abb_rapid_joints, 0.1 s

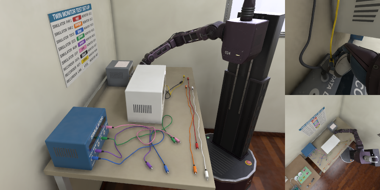R joints -10 72 -9 77 87 -19 -85, 448 -562 47, 43 -61 -67, 69 69 -19, 2, tips 15 29 90, 15 49 92, 5 36 56, -8 33 50, -18 33 45. Torso joints 710. Base. Camera 1175 562 666, -51 -71 -49, -80 60 -4
MoveAbsJ [-9.7,72.0,-8.8,77.1,87.4,-19.0,-85.3], vmax, fine, tool0;
g_MoveTo 1.8;
Set_thumb [14.6,28.5,90.5];
Set_index [15.3,49.3,92.2];
Set_middle [5.5,36.4,56.1];
Set_ring [-8.2,33.5,50.2];
Set_little [-17.8,33.4,45.3];
Set_torso [710.0];
Set_base [0.0,0.0,0.0];

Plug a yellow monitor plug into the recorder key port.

MoveAbsJ [-8.5,71.5,-8.9,76.1,88.3,-19.8,-86.9], vmax, fine, tool0;
g_MoveTo 0.0;
Set_thumb [17.6,47.5,77.4];
Set_index [19.6,29.7,78.4];
Set_middle [5.5,36.4,53.5];
Set_ring [-8.3,33.5,49.5];
Set_little [-17.6,33.3,44.5];
Set_base [-0.1,0.0,0.0];
